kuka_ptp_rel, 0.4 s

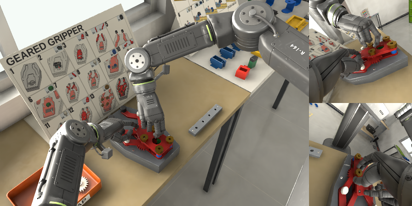R joints 101 24 -120 74 144 -80 -112, 489 -94 75, 0 0 -100, -84 55 0, 26, tips 13 20 104, 20 58 105, 6 58 105, -8 34 55, -18 33 50. L joints 81 26 -95 74 133 -48 -49, 539 -16 52, -21 -26 -94, -21 95 -22, 0, tips 28 -65 79, 25 -95 101, 5 -34 54, -8 -31 49, -19 -31 46. Torso joints 605. Base. Camera 199 316 701, 40 -56 -72, -80 -59 1

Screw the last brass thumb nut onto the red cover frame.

R: PTP_REL {A1 -0.14, A2 -0.19, A3 0.05, A4 -0.25, A5 0.00, A6 -0.02, A7 -0.03}
R: GRIP(18.8)
R: SET_thumb({thumb_x -0.1, thumb_y 4.1, thumb_z 0.0})
R: SET_index({index_x -0.1, index_y -4.1, index_z 0.0})
R: SET_middle({middle_x 0.0, middle_y -5.2, middle_z -0.1})
L: PTP_REL {A1 -0.01, A2 -0.04, A3 0.00, A4 -0.06, A5 0.00, A6 -0.01, A7 -0.01}
L: SET_index({index_x -0.6, index_y 1.3, index_z 0.8})
